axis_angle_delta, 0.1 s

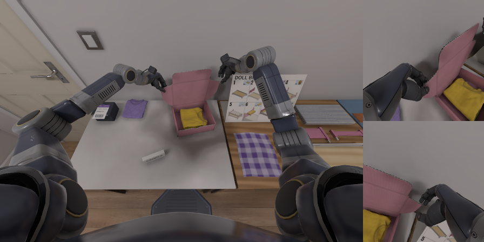R 651 -210 1072, 14 17 -97, 99 0 14, 26, tips 15 26 125, 24 67 125, 6 67 126, -10 41 66, -21 39 60. L 639 98 1006, -3 -44 -90, -98 19 -5, 0, tips 17 -39 124, 24 -54 126, 6 -50 124, -10 -43 56, -22 -42 50. Base. Head 0 56. Camera 106 0 1488, 56 0 -83, 0 -100 0

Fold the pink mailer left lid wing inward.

right position: 0.8 0.1 -0.3; rotation: 0.00 -0.44 0.90 1.1; gripper: 2.8; thumb: 0.0 -0.2 0.0; index: 0.0 0.1 0.0; middle: 0.0 0.1 0.0; ring: 0.0 0.0 0.0; little: 0.0 0.0 0.0
left position: -0.1 0.0 0.0; rotation: 0.01 0.01 1.00 4.1; thumb: -0.3 -1.8 -0.8; index: -0.2 1.1 -0.4; middle: 0.0 0.3 -0.2; ring: 0.0 0.0 0.0; little: 0.0 0.0 0.0
base: 0.0 0.0 0.0
